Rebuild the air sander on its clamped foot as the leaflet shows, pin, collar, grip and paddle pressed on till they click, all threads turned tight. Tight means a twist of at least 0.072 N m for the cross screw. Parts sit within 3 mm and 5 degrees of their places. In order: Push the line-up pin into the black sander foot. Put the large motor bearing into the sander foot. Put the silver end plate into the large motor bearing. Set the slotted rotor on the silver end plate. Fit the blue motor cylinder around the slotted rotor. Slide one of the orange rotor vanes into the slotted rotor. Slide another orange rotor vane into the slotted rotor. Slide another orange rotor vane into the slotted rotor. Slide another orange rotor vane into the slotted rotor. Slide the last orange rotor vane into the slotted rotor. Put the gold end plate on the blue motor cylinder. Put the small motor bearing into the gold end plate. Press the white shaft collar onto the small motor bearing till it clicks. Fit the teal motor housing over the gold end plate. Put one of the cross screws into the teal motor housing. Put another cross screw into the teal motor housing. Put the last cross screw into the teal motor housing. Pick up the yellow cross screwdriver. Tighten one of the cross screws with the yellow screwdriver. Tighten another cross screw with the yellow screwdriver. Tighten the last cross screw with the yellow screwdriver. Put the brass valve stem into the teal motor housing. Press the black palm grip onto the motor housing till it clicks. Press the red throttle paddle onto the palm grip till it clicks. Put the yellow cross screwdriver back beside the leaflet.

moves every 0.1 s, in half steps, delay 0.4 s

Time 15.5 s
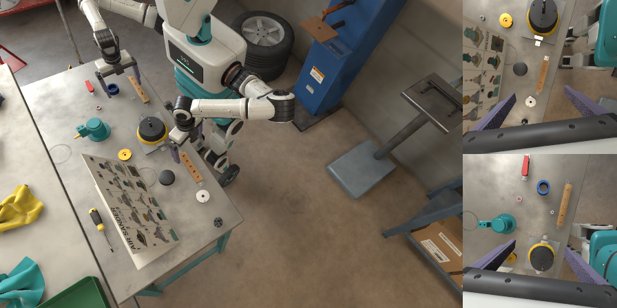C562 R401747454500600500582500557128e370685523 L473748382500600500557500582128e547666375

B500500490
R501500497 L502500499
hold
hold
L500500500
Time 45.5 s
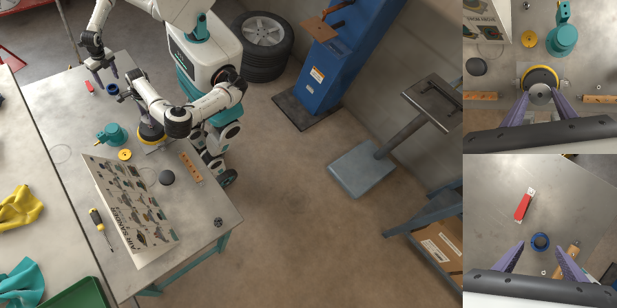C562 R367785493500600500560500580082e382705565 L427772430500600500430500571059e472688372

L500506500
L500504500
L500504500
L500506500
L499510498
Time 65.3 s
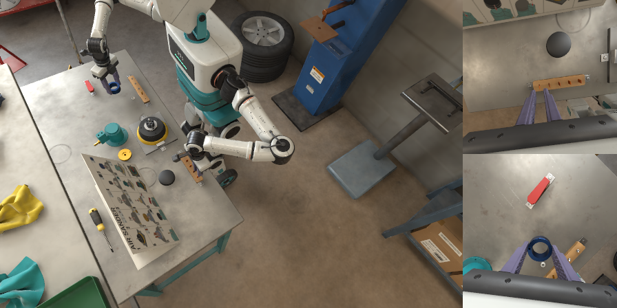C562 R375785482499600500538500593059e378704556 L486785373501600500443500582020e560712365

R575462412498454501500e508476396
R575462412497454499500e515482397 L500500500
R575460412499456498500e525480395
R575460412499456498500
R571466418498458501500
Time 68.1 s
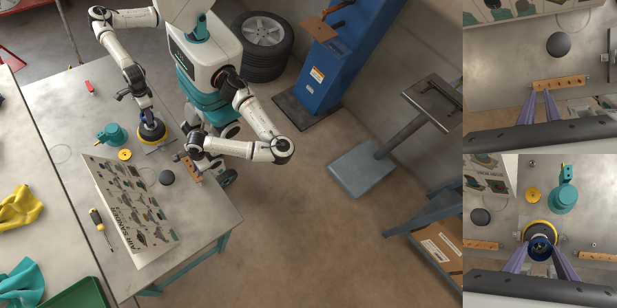C562 R426767430500600500447500585059e384694493 L486785373501600500443500582020e560712365

R500510500
R500510500
R500510500
R500510500
R500508500
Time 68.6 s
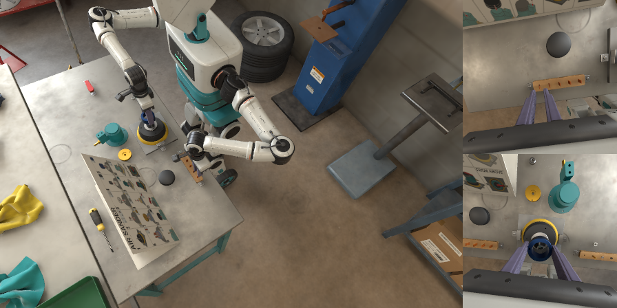C562 R427769430500600500447500585059e384694492 L486785373501600500443500582020e560712365

R500504500
R500502500
R500504500
R500504500
R500504500
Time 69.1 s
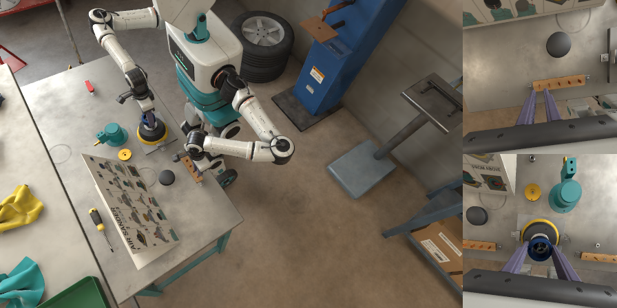C562 R427772430500600500447500585059e384696492 L486785373501600500443500582020e560712365

R502504499
R502506499
R500508500
R500510500
R500510500
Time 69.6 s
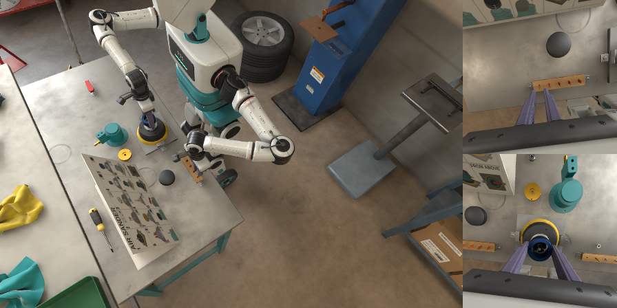C562 R427773430500600500447500585059e384697492 L486785373501600500443500582020e560712365

R500510500500498500500
R500510500
R500508500500498500500
R501508502
R501510502500498500500
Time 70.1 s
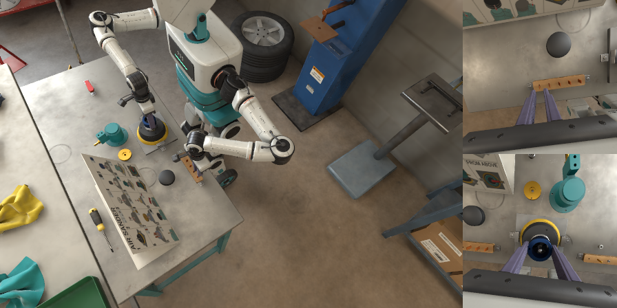C562 R427776430500600500446500584059e384698491 L486785373501600500443500582020e560712365

R500510500
R500508500500498500500e500498500
R498508501e500500500
hold
R500498500
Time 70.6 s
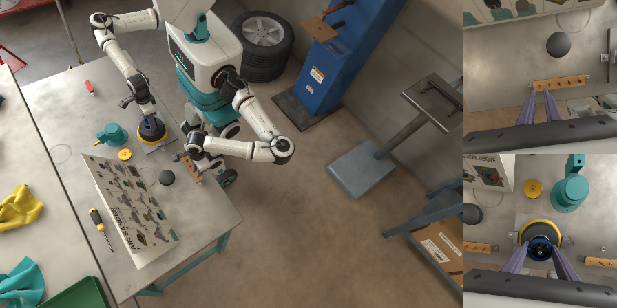C562 R427779430500600500445500583059e384700491 L486785373501600500443500582020e560712365

hold
hold
hold
hold
hold
R500500500500500500511
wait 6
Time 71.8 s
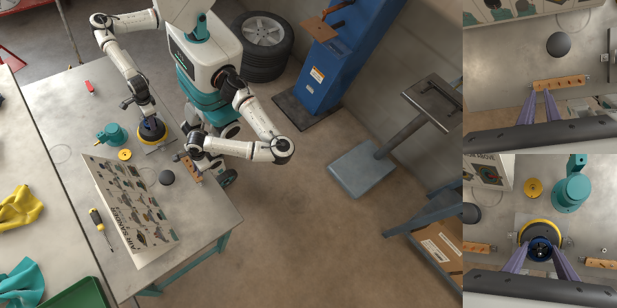C562 R427781430500600500444500583059e384700491 L486785373501600500443500582020e560712365

hold
R500480500 L500520500
R499456503 L498540501
R490436513 L498544501
R476428527 L500538500
R455446555 L500522500
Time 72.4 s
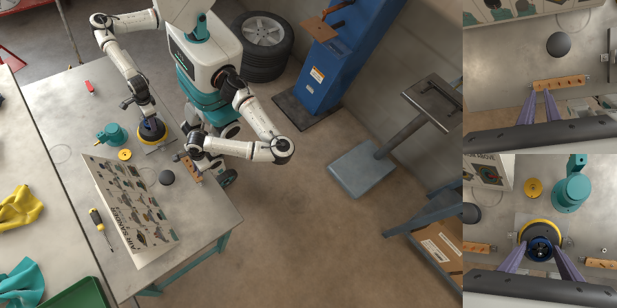C562 R427780430500600500444500583070e384700491 L486785373501600500443500582020e560712365

R434470578 L500506500498500501480
R425482588
R424484591e474500614
R424484591e484500616
R424484591e494504614
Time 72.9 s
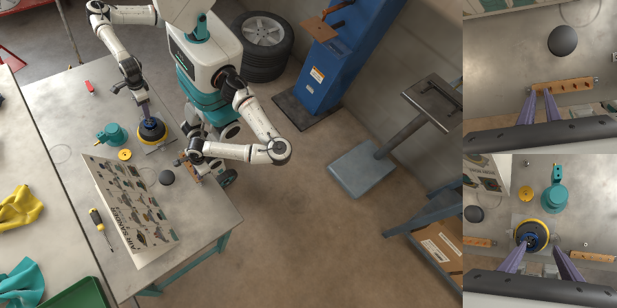C562 R419765439500600500444500583070e381693500 L486795373501600500443500582020e558712364

R424484591e503508611
R425486588e511512608
R431488581e515514593
R440494571e518514577
R463512543
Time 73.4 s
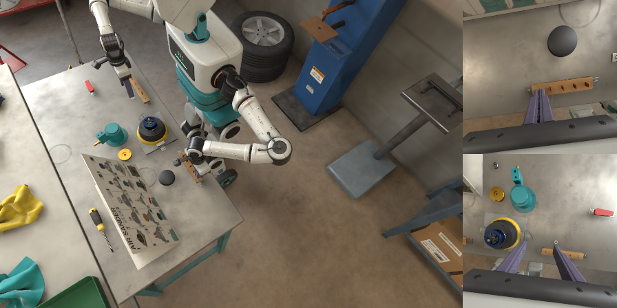C562 R398760464500600499444501583070e375694533 L486795373501600500443500582002e559712364

R485528517
R496522501
hold
R502502499
hold
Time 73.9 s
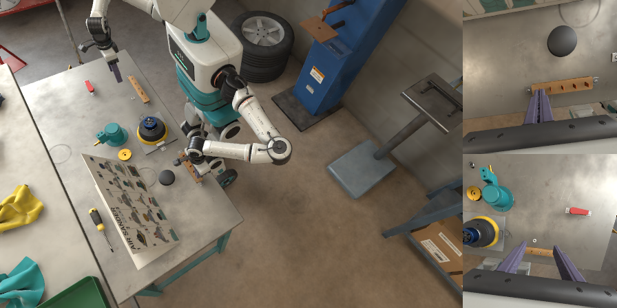C562 R384760481500600499444501583070e379698556 L486795373501600500443501582002e559712364

hold
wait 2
L500482500
L497460503
L481448518501492502500
L464446538502482499500
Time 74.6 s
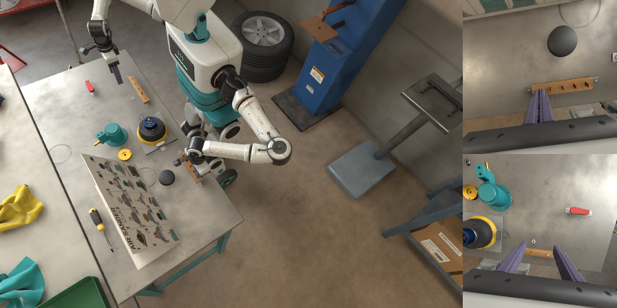C562 R384762481500600500444500583070e378699556 L486795373501600500443501582002e559712364

L444454559502474499500
L428464574500470500500e394458456
L424466580500466500500e375454462
L424466580502464499500e369456475
L425468582503466501500e371458489
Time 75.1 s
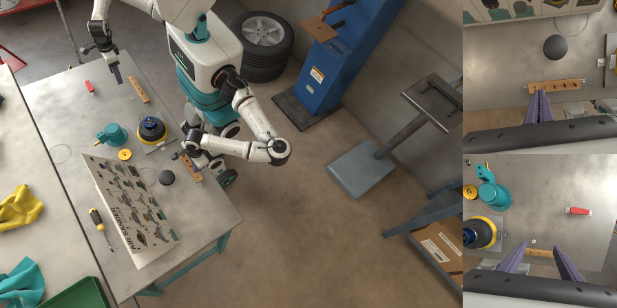C562 R384762481500600500444500583070e378699556 L482784377500600500438500578002e555711362

L424468580501466502500e370456504
L424468580503464501500
L422466580503464501500
L424468580501466502500
L424468580501466502500
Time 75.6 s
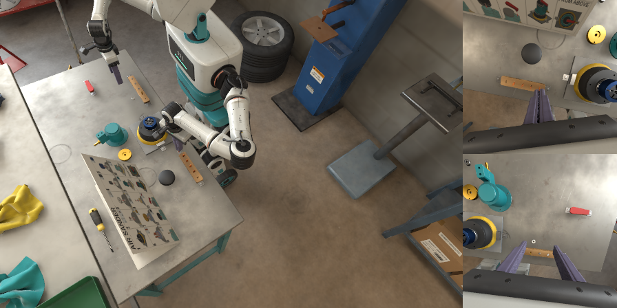C562 R384762481500600500444500583070e378699556 L462774398501600499417501555002e521699353

L424468580503464501500e406466555
L427472576503466501500
L440494565501474502500
L456518547501480502500
L477532522
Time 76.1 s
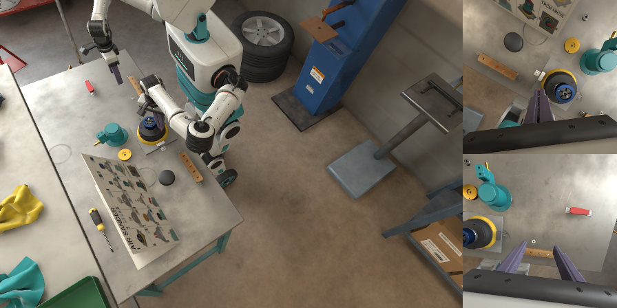C562 R384762481500600500444500583070e378699556 L441765421501600499403501525002e487689363

L493534505
L500522500501500502500
L502508499
hold
hold
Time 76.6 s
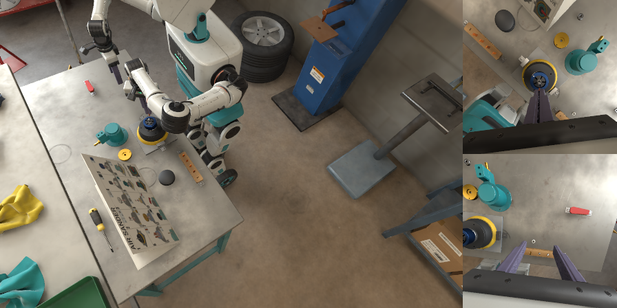C562 R384762481500600500444500583070e378699556 L427766436501600500400501503002e470686375

hold
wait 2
L499502498500498500500
L498506494
L498508494500498500500
L499506496
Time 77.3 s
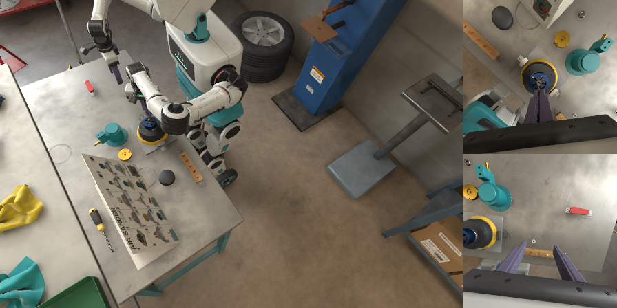C562 R384762481500600500444500583070e378699556 L427769436500600500400500503002e469687375

L499506498
L500508500
L500510500
L500512500
L500512500
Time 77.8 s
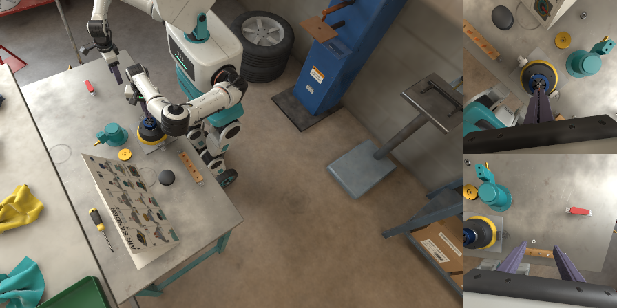C562 R384762481500600500444500583070e378699556 L426770435500600500400500501002e469688374

L500510500500502500500
L500510500
L500512500500502500500
L500510500
L500506500
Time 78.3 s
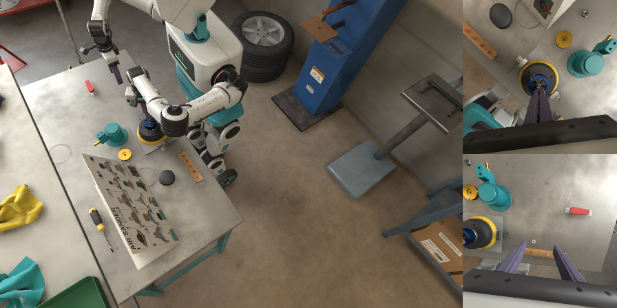C562 R384762481500600500444500583070e378699556 L426773435500600500400500501002e469689374

hold
hold
L500500500500500500510
hold
hold
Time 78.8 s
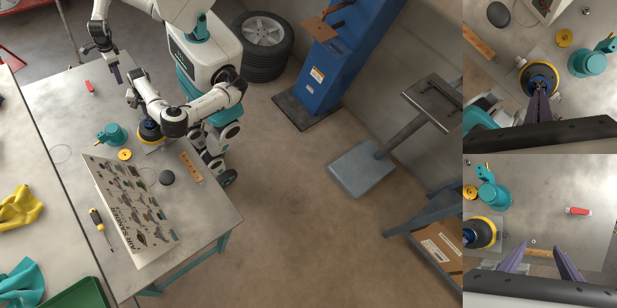C562 R384762481500600500444500583070e378699556 L427775435500600500400500503002e468691374

hold
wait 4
L500480500
L503460497500502500500
L519446482500510500500
L537446464500518500503
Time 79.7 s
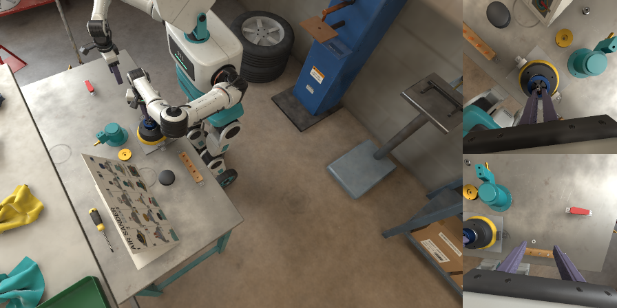C562 R384762481500600500444500583070e378699556 L427775435500600500400500503012e468691374

L557474443500528500500
L572506426499536498500
L578524420499538498500
L578528421499538498500e607526451
L578526421499538498500e616526460
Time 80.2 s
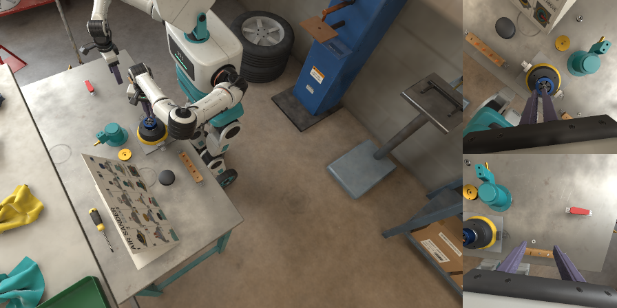C562 R384762481500600500444500583070e378699556 L432764429499600500401499513012e475686371

L577524422499538498503
L578526421499538498500
L578528421497538499500
L578526421498538501500
L577526422499538498500
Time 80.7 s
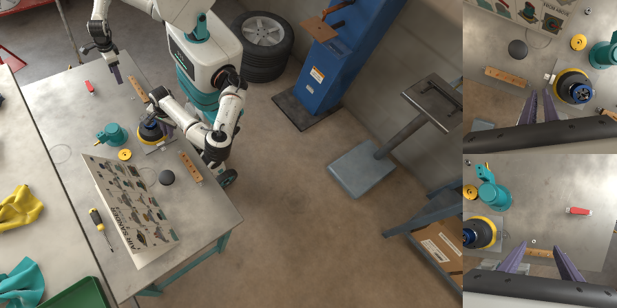C562 R384762481500600500444500583070e378699556 L453770407500600501412500547018e504693356

L569528430499536498500
L558530440497530499503
L535532463497518499500
L513532484
L502520495499502498500
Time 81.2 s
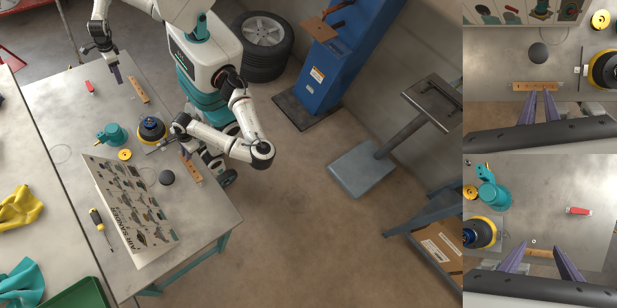C562 R384762481500600500444500583070e378699556 L475778386500600501434499575018e541705356

hold
L500500500
hold
hold
hold
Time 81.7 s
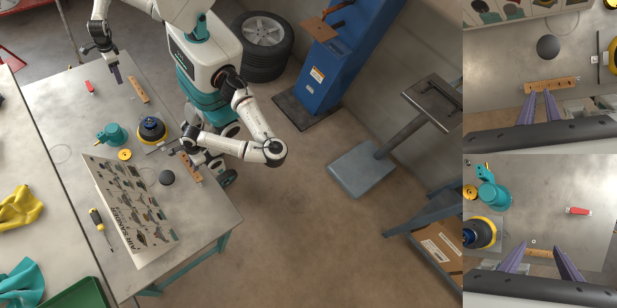C562 R384762481500600500444500583070e378699556 L481785379501600500444500583021e554710361

hold
L500520500
L501540502
L501546502
L501540502501500502500
L501524502
hold
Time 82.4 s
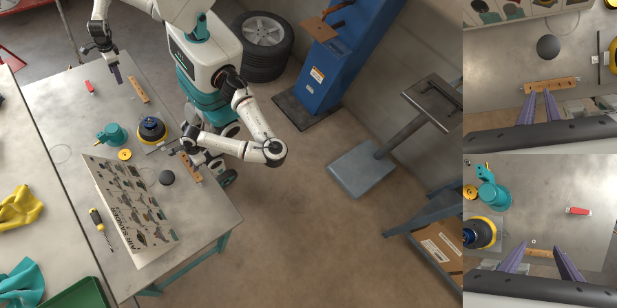C562 R384762481500600500444500583070e378699556 L481786379500600500444500583021e553710361

hold
L498500501498500501479
hold
L500500500
hold
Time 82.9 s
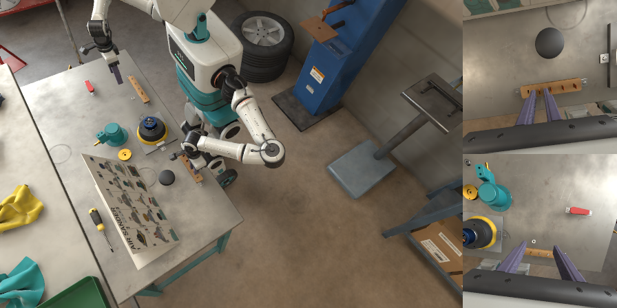C562 R384762481500600500444500583070e378699556 L481795379500600500443500582021e552712360

hold
hold
hold
hold
L500478500
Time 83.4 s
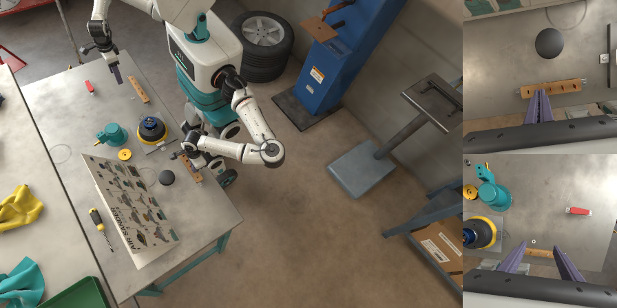C562 R384762481500600500444500583070e378699556 L481795379500600500443500582002e552712360

L495456504
L477446524502504499500
Re501500502 L456446547502508499500e431470472
L434452567499512498500
L422460579500512500500
L417466585502514499500
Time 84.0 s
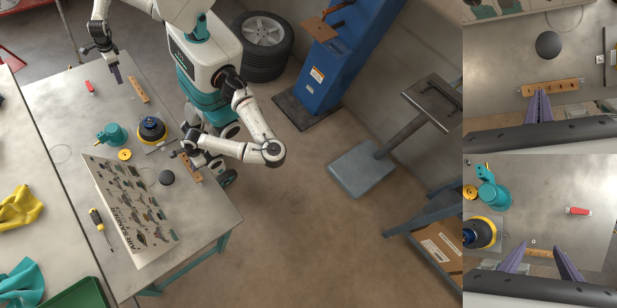C562 R384762481500600500444500583070e378699556 L481790380499600500443500582002e553711361

L418468586503514501500e359458498
L418466586503514501500e362456516
L417464585503514501500e371464528
L417466585503514501500e378468540
L417468585501514502500
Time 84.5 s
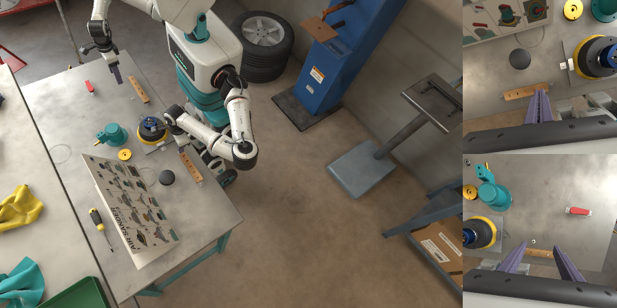C562 R384762481500600500444500583070e378699556 L463777398501600499453501588002e522701353

L422470579501514502500
L433476570503512501500
L459502542
L484526515501502502500
L498524501
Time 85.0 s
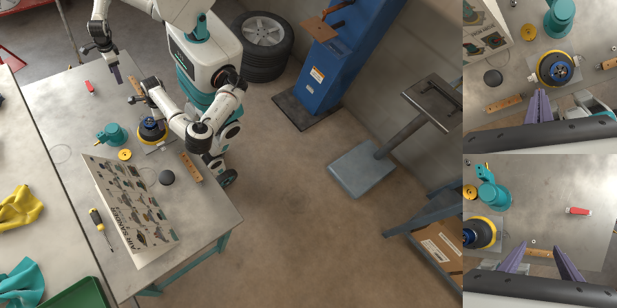C562 R384762481500600500444500583070e378699556 L441768421501600499465501594002e486690363

L499508498501502502500
hold
L500500500
hold
hold
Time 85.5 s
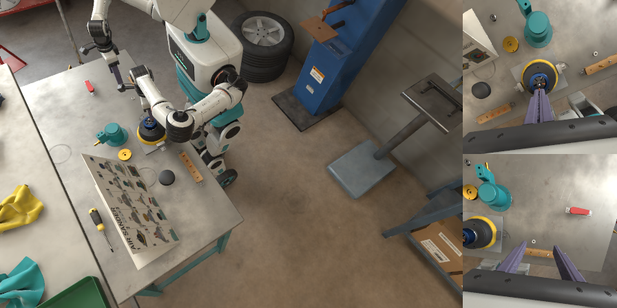C562 R384762481500600500444500583070e378699556 L431769431500600500470500595002e473691370

hold
L500502500500498500500
L496506501
L496508501500498500500
L498508501
L500508500
L500508500
L500510500
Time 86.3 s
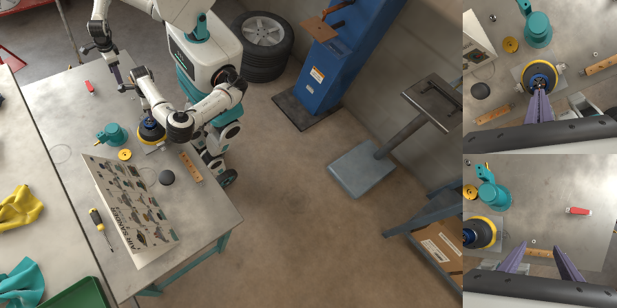C562 R384762481500600500444500583070e378699556 L431769432500600500470500595002e473691370

L500512500
L500512500500502500500
L500510500
L500510500500502500500
L499512498500502500500
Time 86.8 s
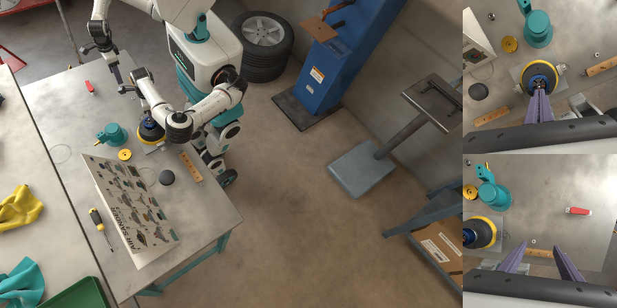C562 R384762481500600500444500583070e378699556 L431772432500600500470500595002e473692370

L499510498500502500500
hold
L500500500
hold
hold
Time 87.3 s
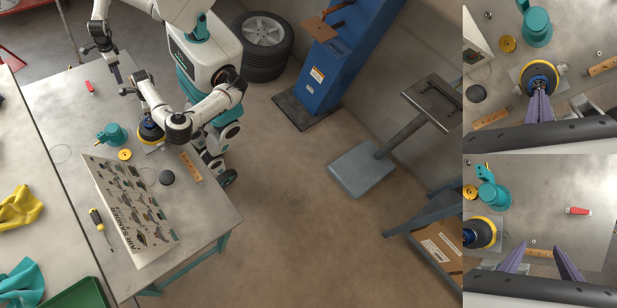C562 R384762481500600500444500583070e378699556 L431775432500600500471500596002e472694370

L500500500500500500510
hold
hold
hold
hold
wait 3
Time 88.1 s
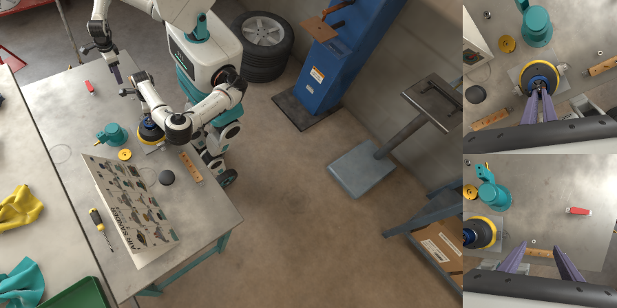C562 R384762481500600500444500583070e378699556 L431775431500600500472500596012e472694370

L500480500
L503462497
L522460478500496500500
L546470458500492500503
L563490436500488500500e585492453
L575510425500484500504
L580516421500484500500
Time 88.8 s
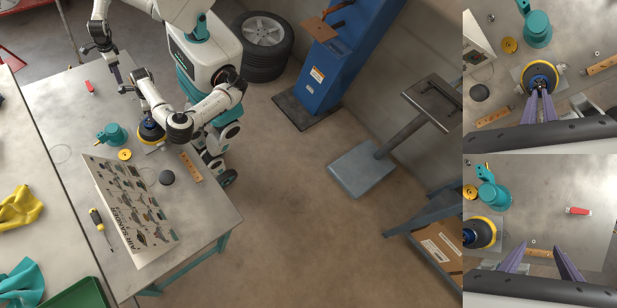C562 R384762481500600500444500583070e378699556 L431770431500600500471500596012e473692370

L582516420499484498500
L582518420499484498500
L581518418499484498503
L582518420499484498500
L579520423499484498500
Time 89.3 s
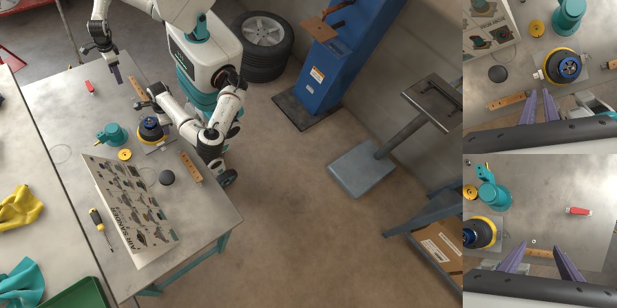C562 R384762481500600500444500583070e378699556 L450770412499600500459499591016e498693357

L565534437499488498500
L546546454499492496500
L522548474497496497500
L505540491497498499500
L500522500
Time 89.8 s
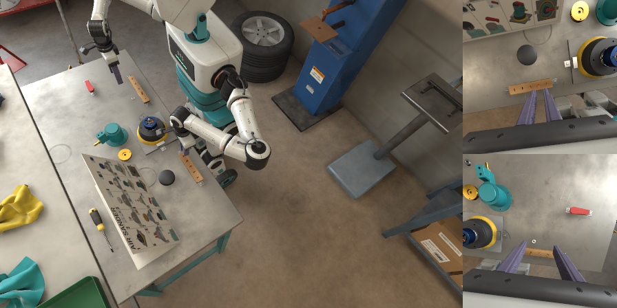C562 R384762481500600500444500583070e378699556 L472775390499600501446498584019e537704355

hold
hold
hold
hold
hold
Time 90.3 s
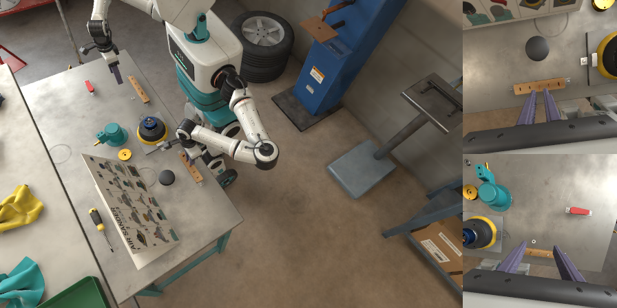C562 R384762481500600500444500583070e378699556 L477785386500600500443500582019e546709357

hold
L499522498
L501542497e496502500
L502546499
L500538500
L501524502
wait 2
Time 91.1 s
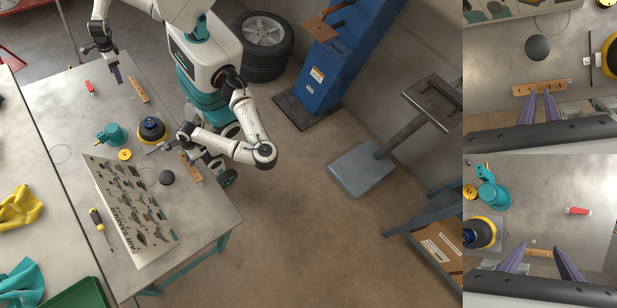C562 R384762481500600500444500583070e378699556 L477790386500600500443500582019e545709357

L500498500500500500481
hold
hold
hold
hold
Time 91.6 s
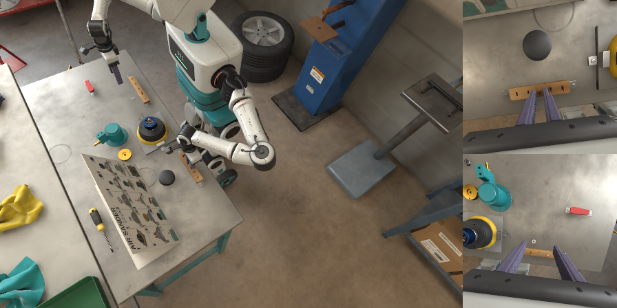C562 R384762481500600500444500583070e378699556 L477795386500600500443500582019e544710357

hold
L500480500
L496458501500504500500
L478444520500522500500
L455440539500542500500
L435444554500560500500e399456480
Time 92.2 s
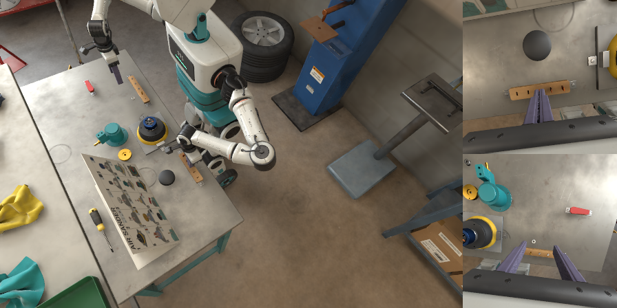C562 R384762481500600500444500583070e378699556 L477795386500600500443500582002e544710357

L425452565502572499500
L420456569500576500500
L418458569500576500500
L418456569503576501500
L418456569503576501500e392468530
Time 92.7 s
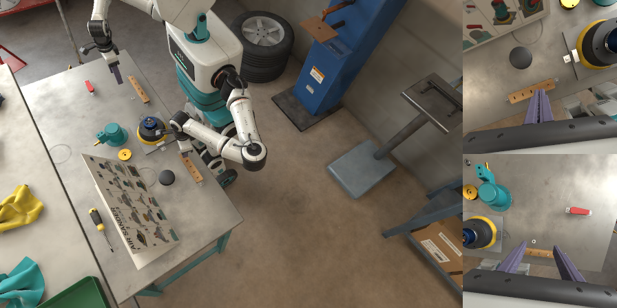C562 R384762481500600500444500583070e378699556 L468780393500600500470500595002e531703354

L420456569501576502500e397470539
L422460568501574502500e404478545
L432482557503564501500
L447508545501550502500
L471528524501528502500
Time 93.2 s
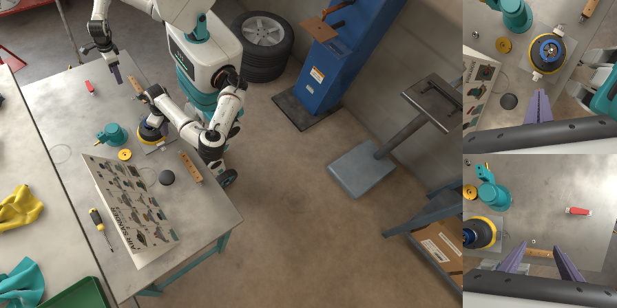C562 R384762481500600500444500583070e378699556 L445768412501600500542500591002e496693358

L491536506
L499524498
hold
L500502500500500500500
hold
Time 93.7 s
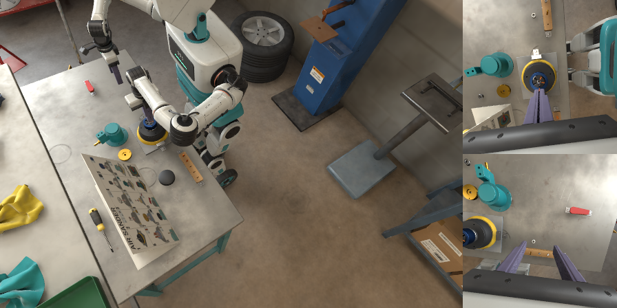C562 R384762481500600500444500583070e378699556 L429766426500600500582500558002e476692368

hold
hold
hold
hold
L499504503500498500500
L500508504
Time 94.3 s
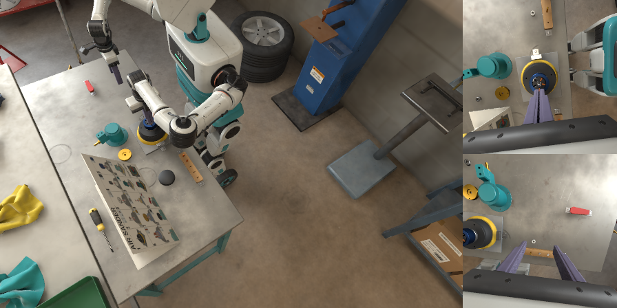C562 R384762481500600500444500583070e378699556 L429769426500600500582500558002e476694368

L501508502
L500508500
L500508500
L500510500
L500512500500504500500
L500510500500506500500
hold
